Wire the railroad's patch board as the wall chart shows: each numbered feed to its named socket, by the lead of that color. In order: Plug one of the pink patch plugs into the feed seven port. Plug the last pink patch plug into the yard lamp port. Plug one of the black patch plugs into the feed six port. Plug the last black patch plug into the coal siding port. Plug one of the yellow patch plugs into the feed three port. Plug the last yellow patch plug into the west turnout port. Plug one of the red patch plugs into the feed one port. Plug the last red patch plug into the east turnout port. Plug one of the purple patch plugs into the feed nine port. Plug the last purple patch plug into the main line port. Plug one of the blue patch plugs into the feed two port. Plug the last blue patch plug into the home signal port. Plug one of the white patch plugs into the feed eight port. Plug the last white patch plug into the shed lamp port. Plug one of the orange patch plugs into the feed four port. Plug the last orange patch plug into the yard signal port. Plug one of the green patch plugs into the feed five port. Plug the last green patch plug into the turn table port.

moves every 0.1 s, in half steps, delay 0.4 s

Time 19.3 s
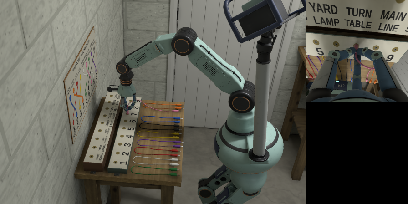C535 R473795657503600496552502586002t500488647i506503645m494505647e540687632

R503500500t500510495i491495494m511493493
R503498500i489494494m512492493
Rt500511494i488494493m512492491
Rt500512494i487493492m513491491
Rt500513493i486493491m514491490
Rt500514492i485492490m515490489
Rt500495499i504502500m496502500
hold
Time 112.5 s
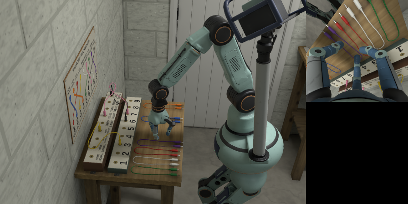C535 R515784586502600502401502484035t500455647i514508647m487508647e570660604

R506550503
R500534506499502499500
R499522507499502499500
hold
hold
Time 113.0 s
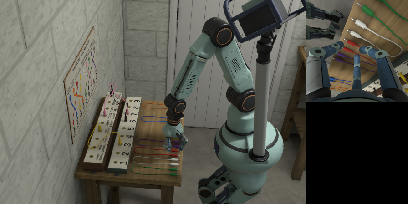C535 R528798581498600501401498512035t500455647i514508647m487508647e570661600

hold
R500510500
R500522500500502500500
R500526500
R500524500
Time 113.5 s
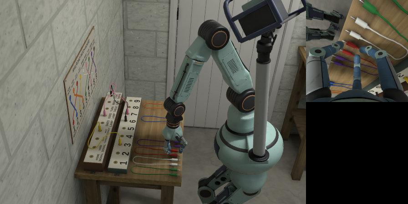C535 R527802582498600500401498513035t500455647i514508647m487508647e565663599

R500516500
R500512500
Rt500501500
Rt500501499
Rt500502499
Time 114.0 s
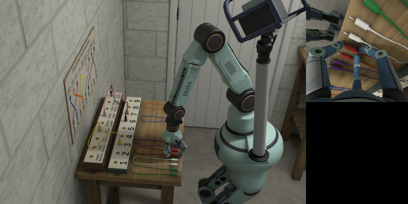C535 R527808582499600500401499514035t500455647i514508647m487508647e561666598

hold
Rt500499500i497498500m503498500
Rt500501501
Rt500500502
Ri497498500m504498499
Rt500500502i496498500m504497499
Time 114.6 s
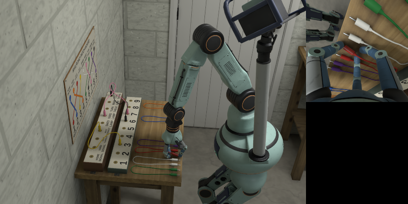C535 R527809582499600500401499514034t500456646i514508647m487508647e560667597

Rt500500501i496498499m504497499
Rt500499500i496498499m503498499
Rt500499498m504497498
Rt500497498i498499499m505497498
Rt500497498i498499499
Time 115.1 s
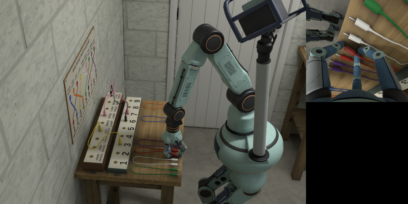C535 R527808582499600500401499514028t500456648i509505647m491505646e560667597

hold
Rt500501500m500500499
Rt500504501i499500499m500501500
Rt500505501
Rt500504501m500501500
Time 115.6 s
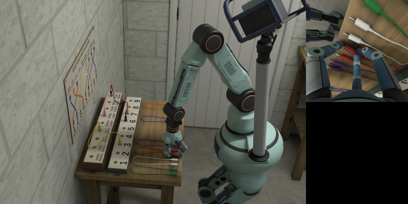C535 R527809582499600500401499514024t500453646i506503646m495502645e560667597

Rt500504502
hold
R499500501500500497500t500502501i498499500
R497502503500500483500t500501499m500499500
R496502501497500469500t500497498
